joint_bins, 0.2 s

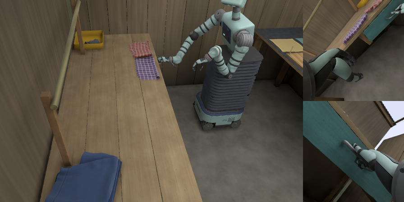R joints 54 24 -73 52 -45 -64 153, 682 -136 674, 81 1 -58, 58 -1 81, 0, tips 54 82 66, 19 45 62, 4 46 58. L joints 19 0 12 143 53 -134 46, 428 253 845, 11 0 -99, -99 -2 -11, 36, tips 13 -15 104, 18 -64 105, 3 -64 105. Torso joints 170. Base. Camera 1062 1789 1893, -13 -74 -66, -99 14 4

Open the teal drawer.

127 128 128 130 128 127 127 0 128 128 128 128 128 127 128 128 128 128 128 128 128 128 128 128 114 128 128 128 128 128 128 128 128 128 128 128 128 128
